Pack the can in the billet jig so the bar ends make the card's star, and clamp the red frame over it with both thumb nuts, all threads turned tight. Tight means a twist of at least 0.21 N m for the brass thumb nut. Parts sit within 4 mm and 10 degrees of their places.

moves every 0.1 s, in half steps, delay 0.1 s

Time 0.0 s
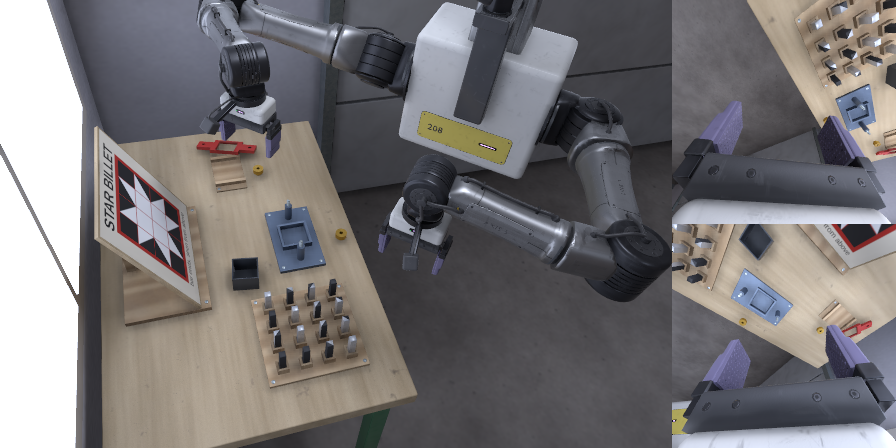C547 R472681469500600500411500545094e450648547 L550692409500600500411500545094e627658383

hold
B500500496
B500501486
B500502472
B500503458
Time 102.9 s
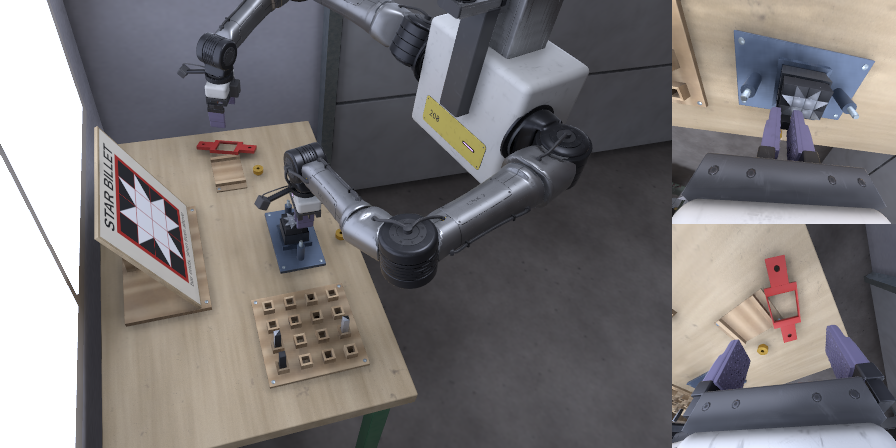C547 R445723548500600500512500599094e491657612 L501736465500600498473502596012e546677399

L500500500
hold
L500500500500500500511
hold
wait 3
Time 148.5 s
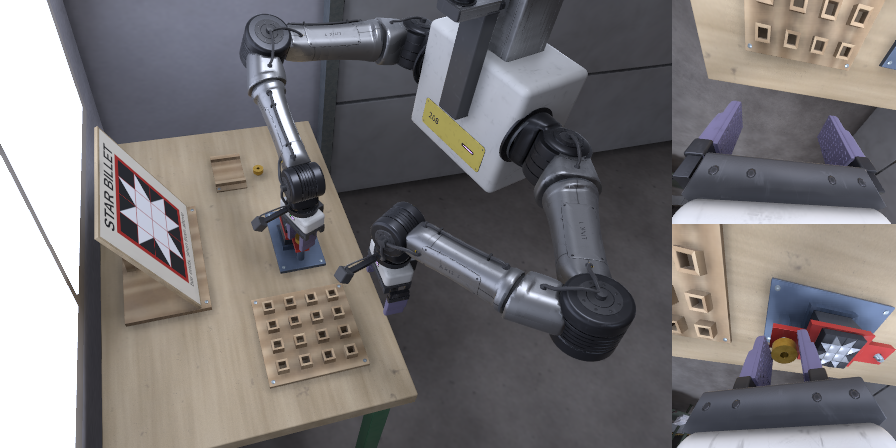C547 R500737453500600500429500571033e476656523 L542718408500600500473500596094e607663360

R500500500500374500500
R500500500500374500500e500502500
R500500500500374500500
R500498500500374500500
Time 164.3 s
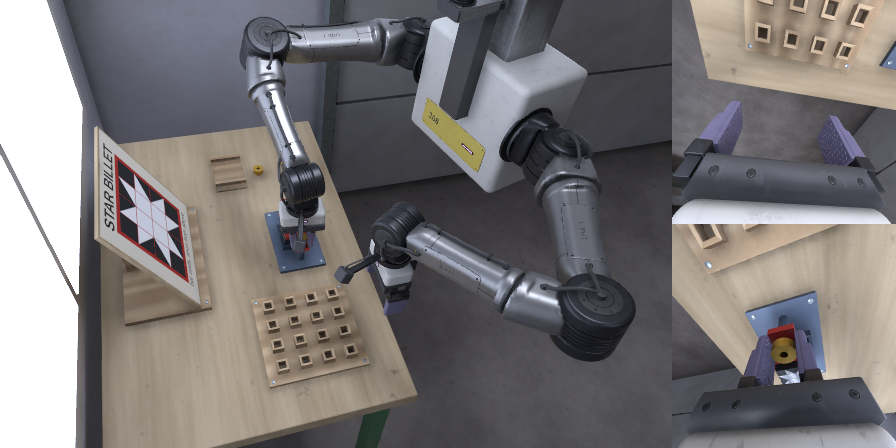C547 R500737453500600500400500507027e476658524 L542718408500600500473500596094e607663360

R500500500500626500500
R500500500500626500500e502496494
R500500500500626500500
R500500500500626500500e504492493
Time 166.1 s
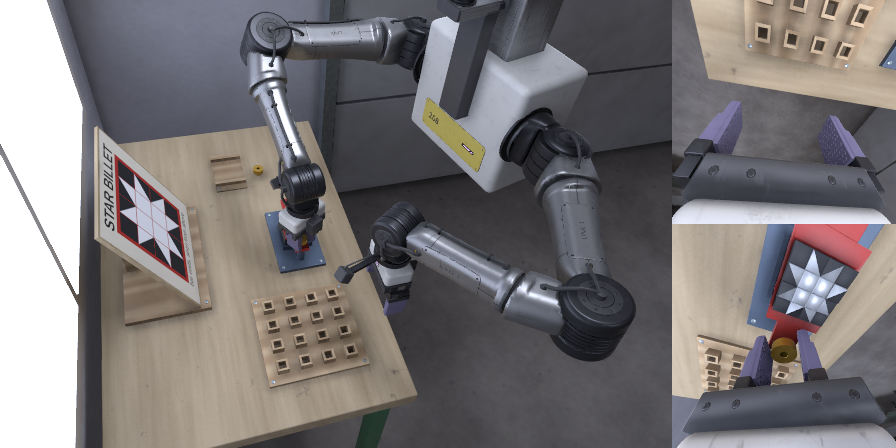C547 R500737453500600500568500574033e477655522 L542718408500600500473500596094e607663360

R500500500500490500500
R500500500500450500500
R500500500500404500500e499506502
R500500500500380500500
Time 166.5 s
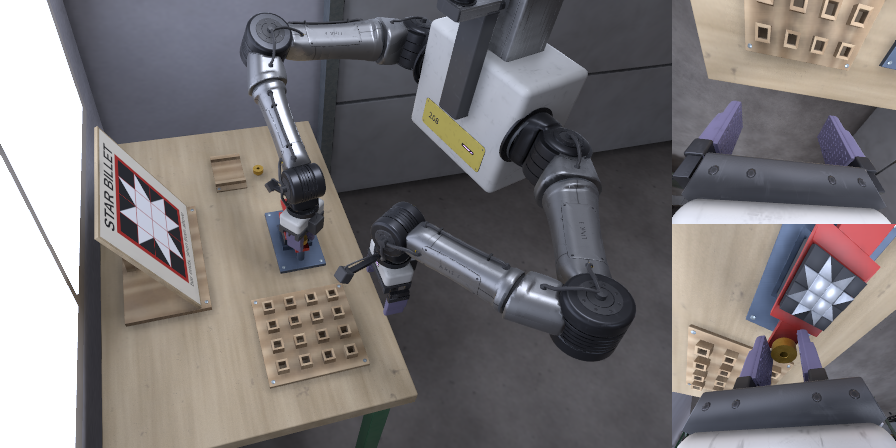C547 R500737453500600500540500592033e476655523 L542718408500600500473500596094e607663360

R500500500500374500500
R500500500500374500500e499506502
R500500500501374498500
R500498500500374500500e500502500
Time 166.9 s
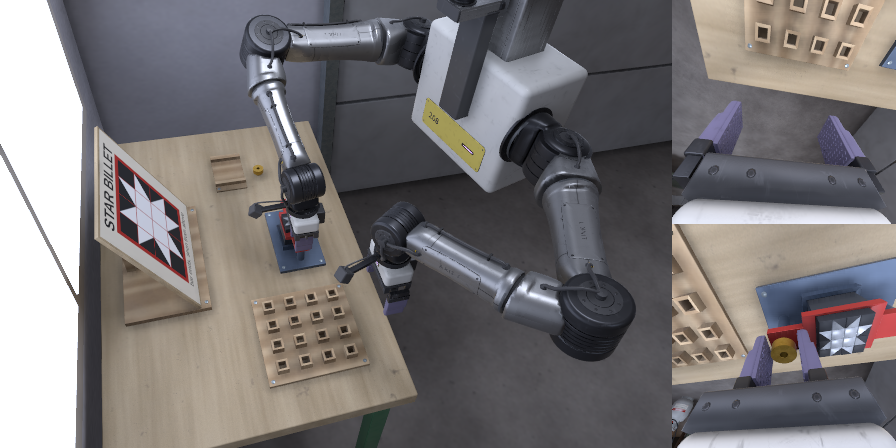C547 R500737453500600500453500588033e476657523 L542718408500600500473500596094e607663360

R500500500500374500500
R500500500500374500500
R500502500500374500500e500502500
R500500500500374500500
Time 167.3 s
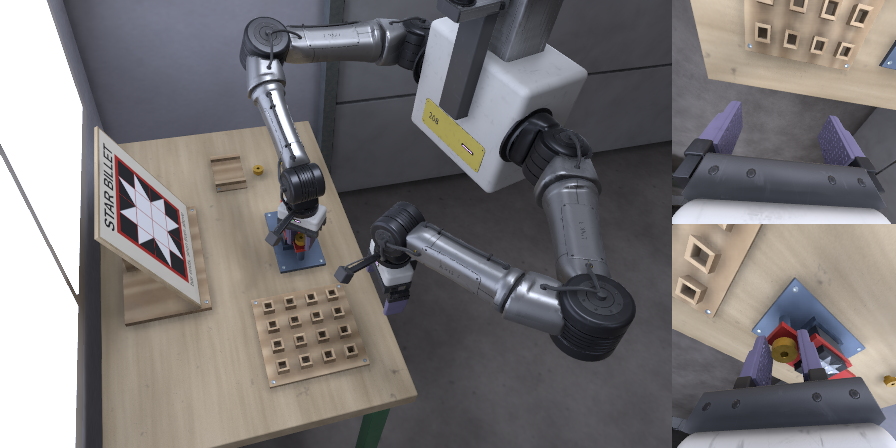C547 R500737453500600500402500518033e476658524 L542718408500600500473500596094e607663360

R500498500500374500500
R500500500500374500500e499506502
R500500500499374502500
R500500500499374502500
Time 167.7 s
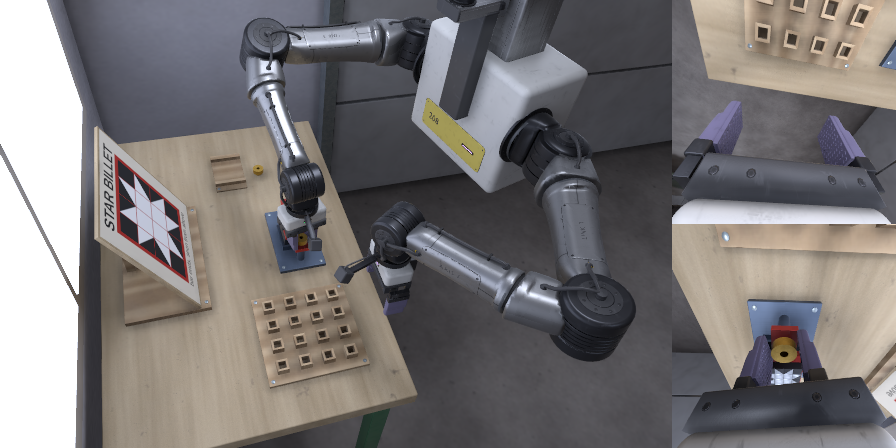C547 R500737453500600500424500435033e476659524 L542718408500600500473500596094e608663360

R500502500500374500500e500502500
R500502500500374500500
R500500500500374500500
R500500500500374500500e500500500
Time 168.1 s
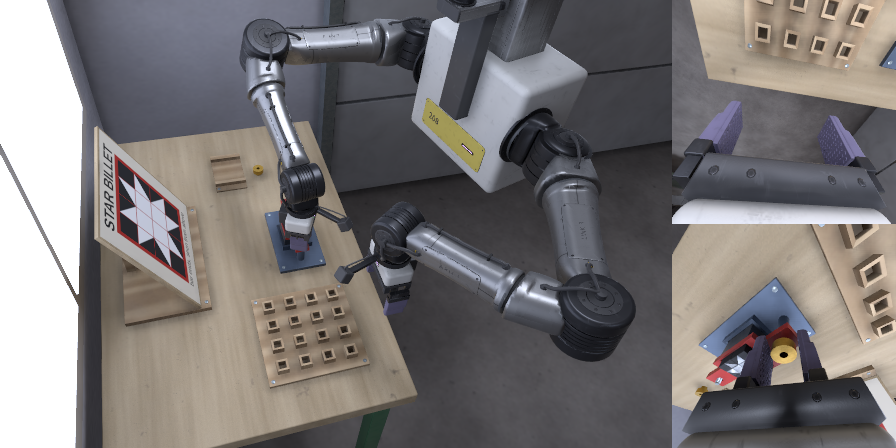C547 R500737453500600500503500400033e475660525 L542718408500600500473500596094e608663360

R500500500500372500500
R498498499499372502500
R500500500500374500500e500502500
R500500500500376500500
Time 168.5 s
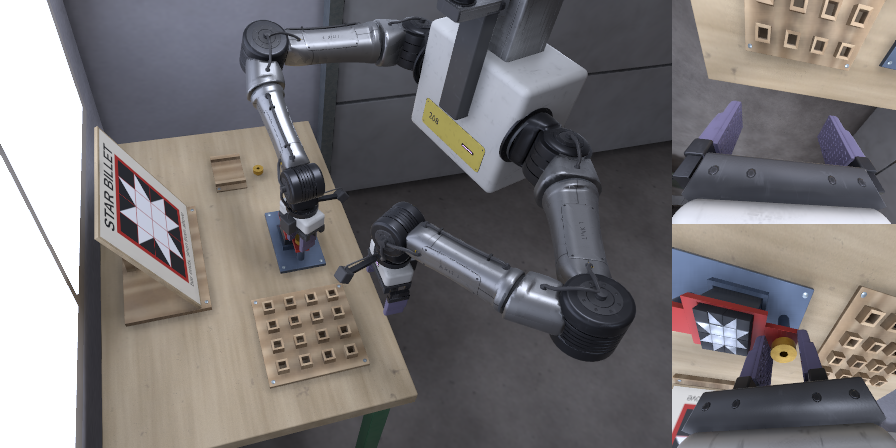C547 R500737453500600500581500441033e475660525 L542718408500600500473500596094e607663360

R500500500500382500487
R500500500500424500500
R500500500500470500500
hold
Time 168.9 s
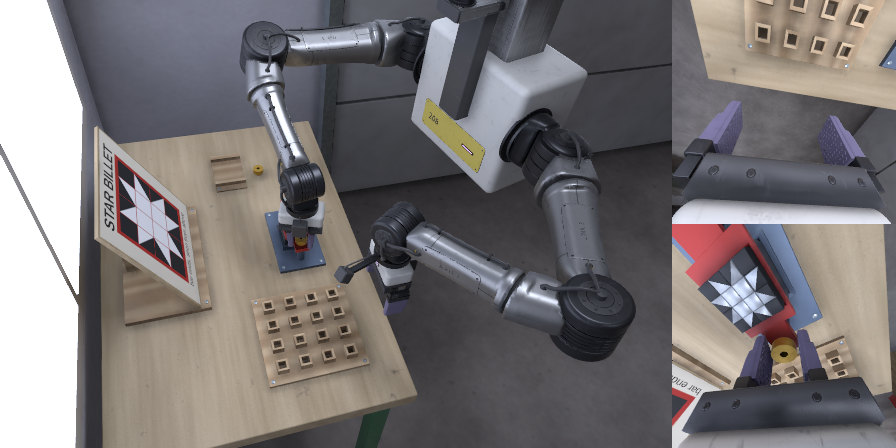C547 R500737453500600500600500493033e475661525 L542718408500600500473500596094e608663360

R500500500
hold
R500500500500508500500
R500500500500548500500e502492494
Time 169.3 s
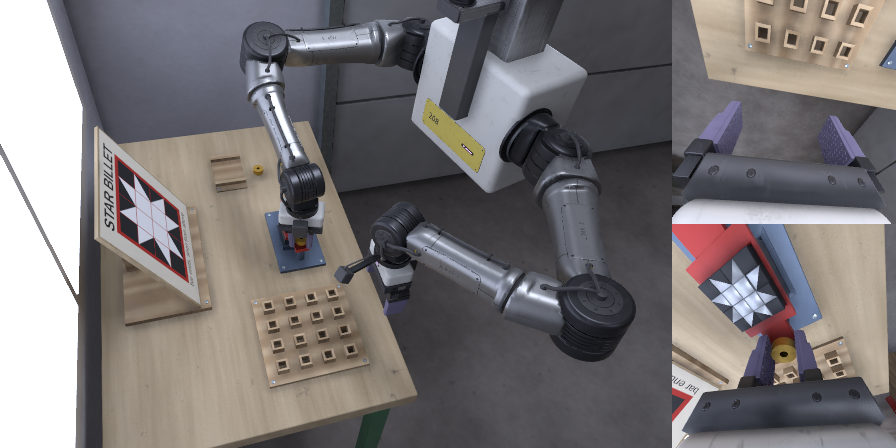C547 R500737453500600500600500491027e475661525 L542718408500600500473500596094e608663360

R500500500500592500504
R500500500500616500500
R500500500500620500500e501494498
R500500500500622500500
